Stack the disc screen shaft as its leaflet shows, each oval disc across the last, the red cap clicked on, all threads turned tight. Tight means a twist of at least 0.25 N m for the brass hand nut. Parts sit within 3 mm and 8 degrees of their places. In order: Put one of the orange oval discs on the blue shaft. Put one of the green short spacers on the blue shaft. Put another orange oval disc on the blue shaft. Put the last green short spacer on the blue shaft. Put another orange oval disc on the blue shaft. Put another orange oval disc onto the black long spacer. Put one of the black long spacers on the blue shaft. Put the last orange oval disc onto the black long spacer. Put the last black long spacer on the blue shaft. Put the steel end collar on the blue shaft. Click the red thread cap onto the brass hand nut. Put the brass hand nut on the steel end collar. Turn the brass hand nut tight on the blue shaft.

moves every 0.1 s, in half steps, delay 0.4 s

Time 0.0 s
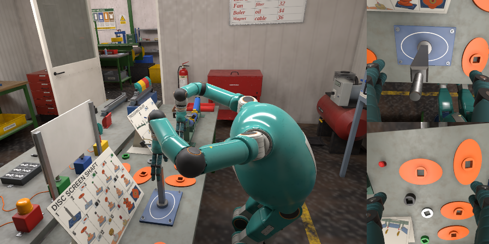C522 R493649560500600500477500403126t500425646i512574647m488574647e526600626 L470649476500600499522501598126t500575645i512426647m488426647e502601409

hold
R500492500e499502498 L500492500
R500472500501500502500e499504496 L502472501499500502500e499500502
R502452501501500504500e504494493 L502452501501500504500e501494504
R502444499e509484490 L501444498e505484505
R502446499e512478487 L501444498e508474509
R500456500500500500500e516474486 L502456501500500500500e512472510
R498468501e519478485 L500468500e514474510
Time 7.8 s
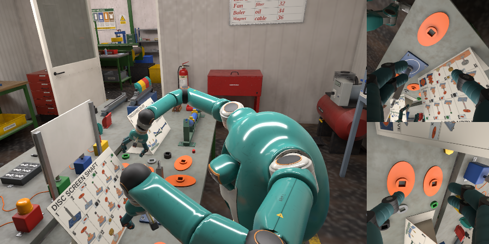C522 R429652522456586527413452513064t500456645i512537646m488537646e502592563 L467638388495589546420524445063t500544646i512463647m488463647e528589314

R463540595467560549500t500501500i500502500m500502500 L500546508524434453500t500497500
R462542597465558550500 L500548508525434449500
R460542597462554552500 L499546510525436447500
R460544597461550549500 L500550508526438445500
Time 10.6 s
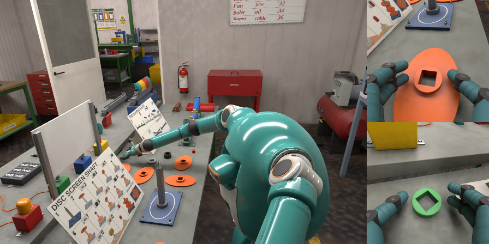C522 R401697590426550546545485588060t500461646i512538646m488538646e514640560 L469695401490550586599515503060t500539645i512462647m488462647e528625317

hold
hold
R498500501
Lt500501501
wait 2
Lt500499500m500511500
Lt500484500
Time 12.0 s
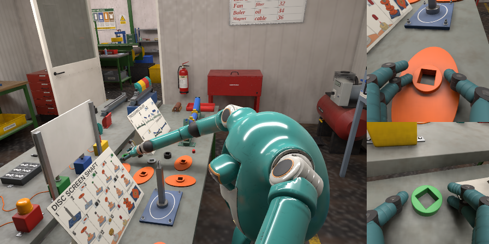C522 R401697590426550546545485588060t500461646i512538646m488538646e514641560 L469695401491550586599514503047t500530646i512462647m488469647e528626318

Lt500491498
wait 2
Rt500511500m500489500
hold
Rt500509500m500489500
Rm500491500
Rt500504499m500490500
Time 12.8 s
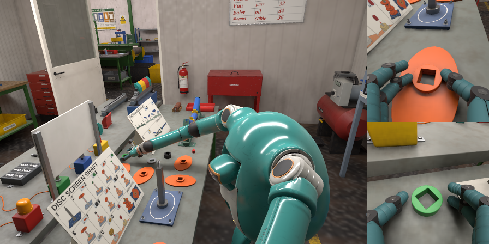C522 R401697590426550546545485588058t500462646i512538646m488537646e514641560 L469695401490550586599515503046t500529647i512462647m488469648e528626318

Rt500506499m500489500
Rt500508498m500489499
Rt500510497
Rt500512497
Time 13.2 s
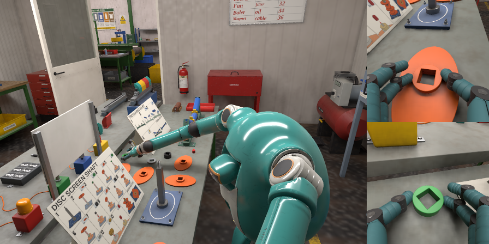C522 R401697590426550546545485588048t500469646i512538646m488529647e514641560 L469695401490550586599515503046t500529647i512462647m488469648e528626318

Rt500513497
hold
hold
L500486500
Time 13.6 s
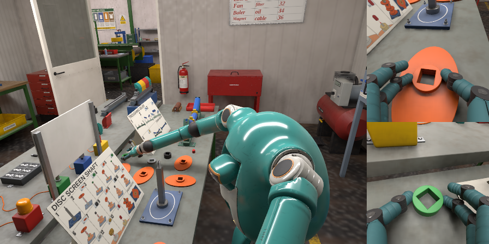C522 R401697590426550546545485588046t500470645i512538646m488529648e514641560 L469695401490550586599515503046t500529647i512462647m488469648e528626318

L499464502
L497444510t500491498
L499434516t500489498e490446491
L502420530500502500500t500488498e478424498
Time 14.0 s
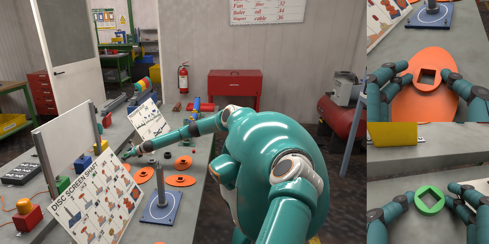C522 R401697590426550546545485588045t500472645i512538646m488531649e514641560 L469694401490550586599515503046t500528647i512462647m488469648e528625317

L503408542t500487498e469410506
L502404552502502501500m500514497e467408514
L503408557t500489498e467410522
L502406559500502500500e469408529
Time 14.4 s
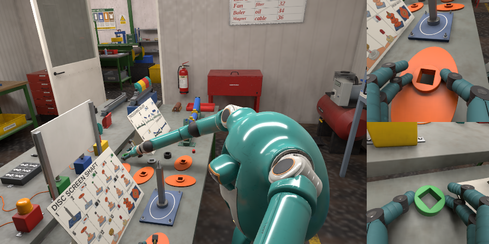C522 R401697590426550546545485588045t500472645i512538646m488531649e514641560 L469680405490550586599515502045t500527647i512462647m488468649e526613315

L501406561e472410534
L503408561501504498500e475412539
L503408563e477410545
L502412567e478414554
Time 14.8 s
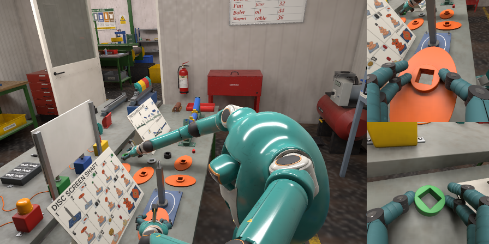C522 R401697590426550546545485588045t500473645i512538646m488531649e514641560 L469659417491550586599516502044t500526647i512462647m488467649e519592320

L503418571500502500500e482418557
L503430571e483428560
L501444571e484438562
L501458569501502502500e484456558
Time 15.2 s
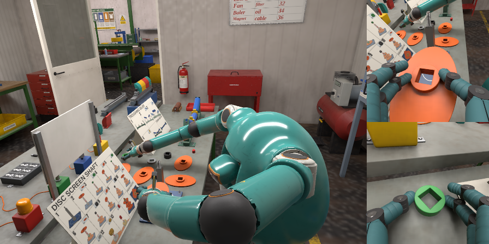C522 R401697590426550546545485588045t500473645i512538646m488531649e514641560 L470639431493550587599514500044t500526647i512462647m488467649e514572329

L501470569e480472555
L502488573e472490554
L502496580
L503502578
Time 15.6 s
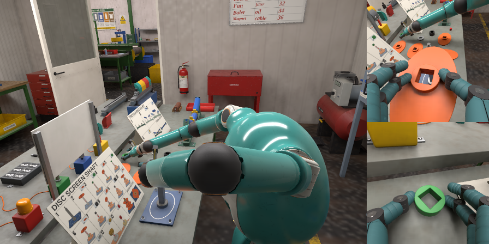C522 R401697590426550546545485588045t500473645i512538646m488531649e514641560 L470626447494549587599515499044t500526647i512462647m488467649e510559343

L501504569e474506555
L501512546500502500500
L500518523
L500516506
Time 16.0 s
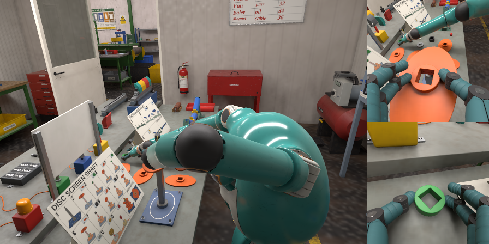C522 R401697590426550546545485588045t500473645i512538646m488531649e514641560 L470625463494549587599516498044t500526647i512462647m488467649e504558355

hold
hold
hold
L500506508
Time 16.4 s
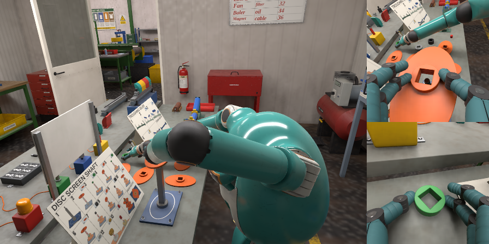C522 R401697590426550546545485588045t500473645i512538646m488531649e514641560 L471628470495549587599515497044t500526647i512462647m488467649e500560361

L498512516
L499526512
L499536504500498500500
L500538500
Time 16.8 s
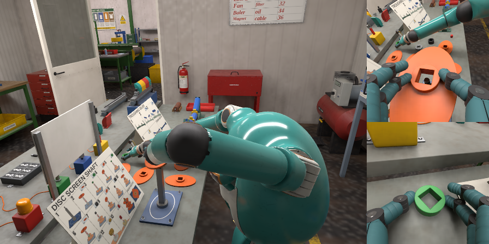C522 R401697590426550546545485588045t500473645i512538646m488531649e514641560 L471628471494549587599516497044t500526647i512462647m488467649e500561361

L500534500
L500530500
L500526500
L500524500
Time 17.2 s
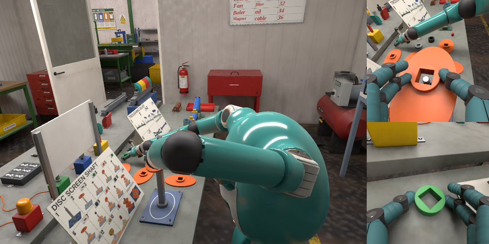C522 R401697590426550546545485588045t500473645i512538646m488531649e514641560 L470635472494549587599515498044t500526647i512462647m488467649e497567362

L500526500
L500538500
L500552500502498501500
L500560500
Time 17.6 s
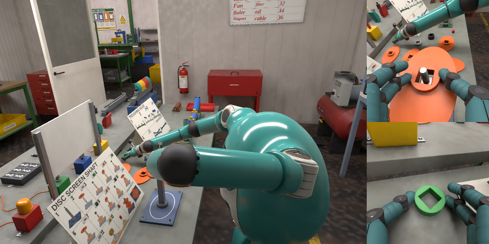C522 R401697590426550546545485588045t500473645i512538646m488531649e514641560 L470641472494549587599516498044t500526647i512462647m488467649e495573361

L500564500
L500564500
L500566500
L500566500499498502500
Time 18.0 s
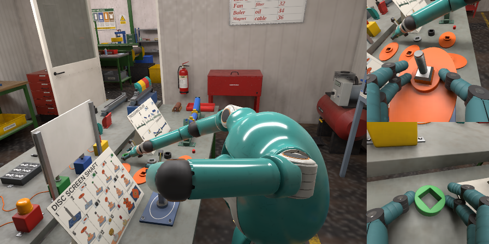C522 R401697590426550546545485588045t500473645i512538646m488531649e514641560 L470652472493549587599516499044t500525647i512462647m488467649e492585360

L500566500
L500566500
L500566500
L500558500
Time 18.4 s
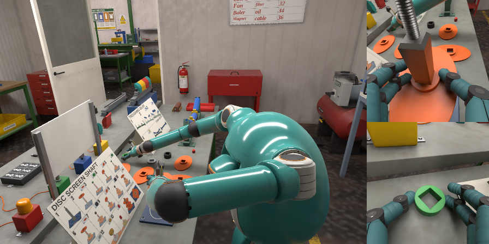C522 R401697590426550546545485588045t500473645i512538646m488531649e514641560 L470666472492549587599516500044t500526647i512462647m488467649e491599360

L500550500
L500540500
L500530500500498500500
L500514500
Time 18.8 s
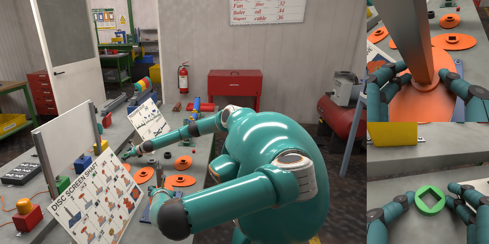C522 R401697590426550546545485588045t500473645i512538646m488531649e514641560 L470680472492549587599517500044t500526647i512462647m488467649e492612361

hold
hold
L500500500
R500498500 Lt500492498m500512498
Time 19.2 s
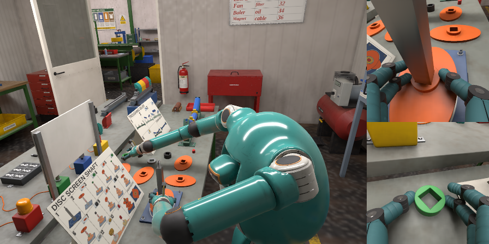C522 R401697590426550546545485588045t500473645i512538646m488531649e514641560 L470687472491548587599517501044t500526647i512462647m488467649e493618361

R500482500 L499500498t500497500m500504500
R499460498e512494510 Lt500501500i500499500m500499500
R498442487500496500500e519494514 Lt500502500i500497500m500498500
R499436475500488500500e521484522 L500498494t500503499i500496500m500497499
R496428455500478500500 L502494480t500504499i500495500m500496499
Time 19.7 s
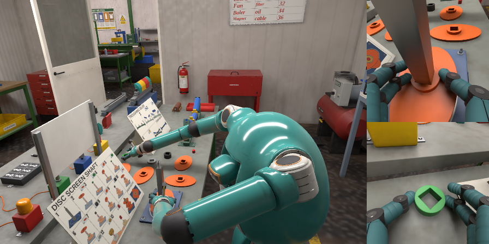C522 R401697590427550546545485588045t500473645i512538646m488531649e514640561 L470687472491548587599517501044t500526647i512462647m488467649e493618361

R492424433502468501500 L502486463t500515499i500490500m500493499
R492422419502460501500 L505482452t500512499i500493500m500496499
R491426414500456500500e510432532 L505478445t500508499i500498500m500499499
R491428414499454502500e503424528 L504466435i500503500m500501499
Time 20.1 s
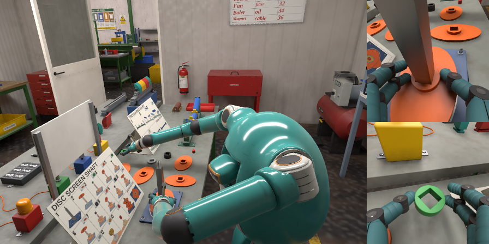C522 R401684586424550541540485591045t500473645i512538646m488531649e518636566 L470687471491548587599517501050t500529647i512459647m488464649e493617359

R491428414501452502500e496418520 L501456423i500506500
R492434419502452501500e488416511 L498446420i500507500m500501499e527436441
R492438427500454500500 L497438424t500499500i500506500
R493452438500460500500 L499448431
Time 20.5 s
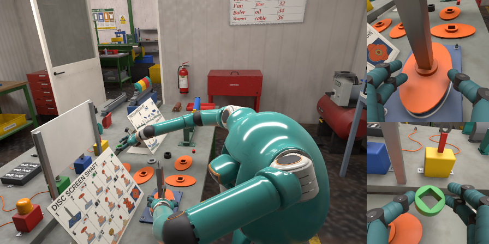C522 R399668568415549517511485598045t500473645i512538646m488531649e520623572 L471682460491549587599517501067t500540646i512453647m488460648e496610349

R492454454500468500500 L497450443
R496464463500472500500e489468495 L497458451
R496462462500472500500e495506496 L497460453
R494456446500466500500e490534493 L497448439
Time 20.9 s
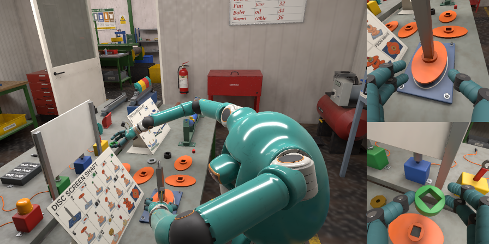C522 R397654550414549488477484596045t500473645i512538646m488531649e517606574 L471670443491548587599517501062t500540646i512460647m488462647e503595336

R493448436500456500500 L495436422
R497440429501450502500 L495426413502502501500
R503438424501448504500 L496426412
R513446425501450502500 L495424409
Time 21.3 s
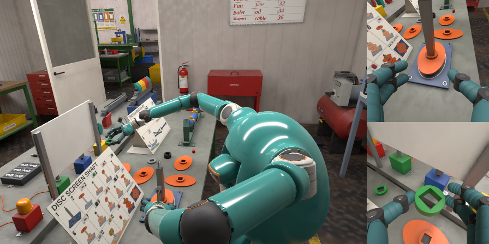C522 R396645541418549470457484589045t500473645i512538646m488531649e515605572 L471660431491549587599517501061t500540646i512461647m488462647e509583330

R521450425502450501500 L495422409
R535458429502450501500 L494424411
R546466432501452502500 L494426413
R557476437501452502500 L496440426
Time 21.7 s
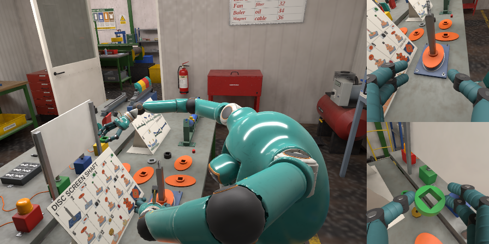C522 R396633524434548442428483568045t500473645i512538646m488531649e507610567 L470644412491548587599517501061t500540646i512461647m488462646e523569323

R566484442502452501500 L497456445
R575492447500452500500e491500495 L498476470
R585500451500450500500e496502499 L499490489
R594508456502448501500 L498498499
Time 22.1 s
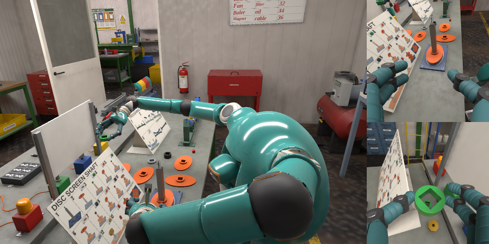C522 R405624508459548423409481537045t500473645i512538646m488531649e501611562 L469628393491548587599517501061t500540646i512461647m488462646e536563318

R599508458502448501500
R601512458502450501500
R601514458502454501500
R604514457502456499500
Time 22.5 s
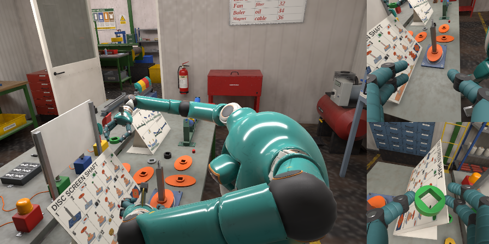C522 R423623496489549413402481501045t500473645i512538646m488531649e500612562 L469623387492548587599516500061t500540646i512461647m488462646e538562317

R602512456501458498500e505508504
R594514460500464500500
R578514466500472500500
R555514476500482500500
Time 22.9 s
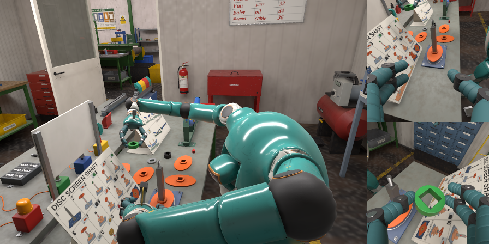C522 R446625487520550416408480466045t500473645i512538646m488531649e502615562 L468623387492548587599517500061t500540646i512461647m488462646e538562317

R529522487501490498500
R510518494
R502508499500498500500
hold
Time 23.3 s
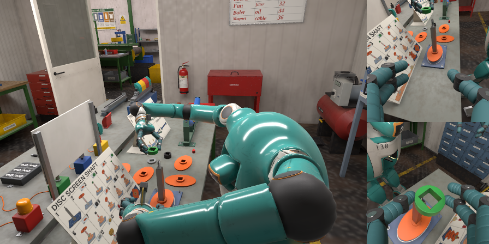C522 R466628479540550423419480444045t500473645i512538646m488531649e503617563 L468623387492548587599517500061t500540646i512461647m488462646e538562317

hold
R501504490
R502508480
R501520484
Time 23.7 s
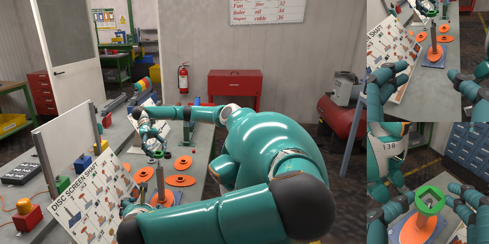C522 R468631478543550425421480442045t500473645i512538646m488531649e503618563 L468623387492548587599517500061t500540646i512461647m488462646e538562317

R500532494
R500538500
R499538502
R500532500
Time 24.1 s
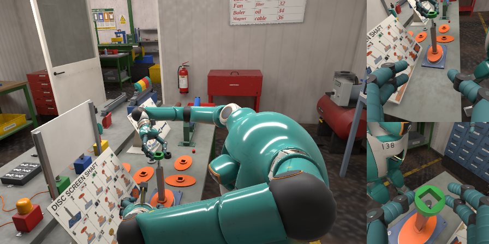C522 R469632475543550425421480442045t500473645i512538646m488531649e502620561 L468623387492548587599517500061t500540646i512461647m488462646e538562317

R500526500
R498522499
R498524499502500499500
R500530500
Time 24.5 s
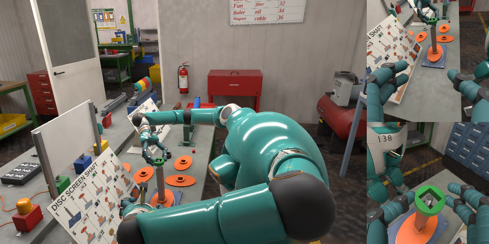C522 R469640475543550425421481442045t500473645i512538646m488531649e504623561 L468623387492548587599517500061t500540646i512461647m488462646e538562317

R499538502
R498550499t500497501e504516495
R498558499500498500500t500495501e504520493
R498564499t500495501e503524490
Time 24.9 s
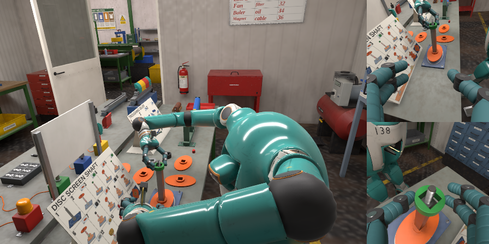C522 R469645475544550425421481441045t500473645i512538646m488531649e504626561 L468623387492548587599517500061t500540646i512461647m488462646e538562317

R500566500t500499500
R499564502t500503499
R501564502t500507498
R501566502502500499500
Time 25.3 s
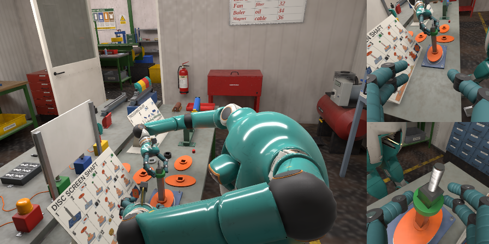C522 R469657475544550426421482441048t500468646i512538646m488528649e505630559 L468623387492548587599517500061t500540646i512461647m488462646e538562317

R499564502t500505499
R499558502t500507499 L500500500
R499550502t500509499
R499540502t500512499
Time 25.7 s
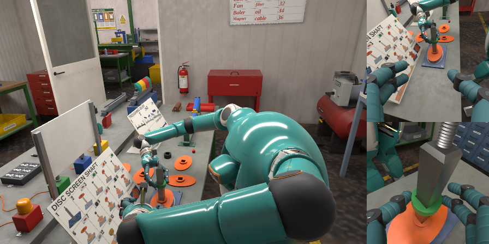C522 R469671475544550426422482441047t500468646i512538646m488527648e506637556 L468623387492548587599517500061t500540646i512461647m488462646e538562317

R500528500t500513498
R500514500500498500500t500514498
hold
hold
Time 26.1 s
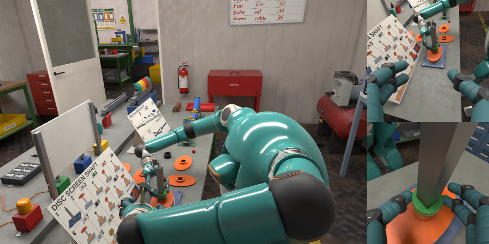C522 R469683475545550426422483440047t500469646i512538646m488528649e506642554 L468623387492548587599517500061t500540646i512461647m488462646e538562317

hold
R496500501t500500499m500494499
R496498501t500500499m500499500
Rt500499500i500502500m500502500
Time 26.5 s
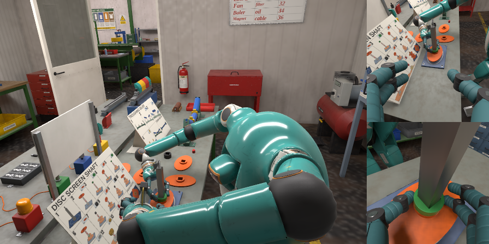C522 R469686475546550427422483440045t500472647i512538646m488530649e506642553 L468623387492548587599517500061t500540646i512461647m488462646e538562317

R495498505t500499500i500503500m500503500
R489492518t500498500i500505500m500505500
R481486530t500490499i500508500m500510499
R475482537i500506500m500508498
R471480544500502500500t500493499i500502500m500505498
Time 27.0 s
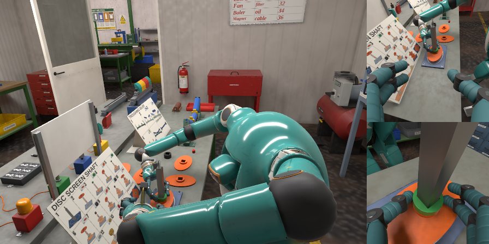C522 R469685475546550427422483440049t500469647i512539646m488531649e506642553 L468623387492548587599517500061t500540646i512461647m488462646e538562317

R464476554500514500500t500498499i500498500
R457472563500526500500i500495500m500499499e514470531
R451468569501538498500t500501500i500493500
R446466572499546498500
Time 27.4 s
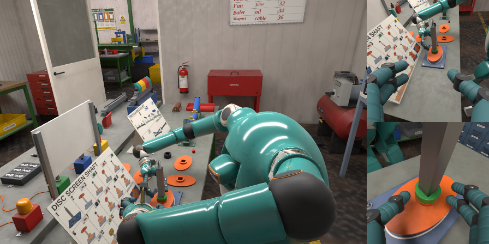C522 R464682482545550426422483440065t500460646i512546646m488539648e505639554 L468623387492548587599517500061t500540646i512461647m488462646e538562317

R447468568498550499500
R450472565500550500500
R453476562500550500500
R454480558498548499500
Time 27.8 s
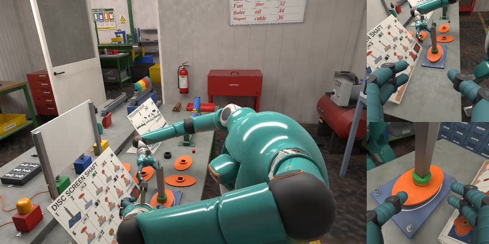C522 R455677494531551420412483455063t500460645i512542646m488539647e508634559 L468623387492548587599517500061t500540646i512461647m488462646e538562317

R455484556498548499500e536478527
R454490558499550498500e536478527
R454496558499552498500e533484522
R453504555498550499500
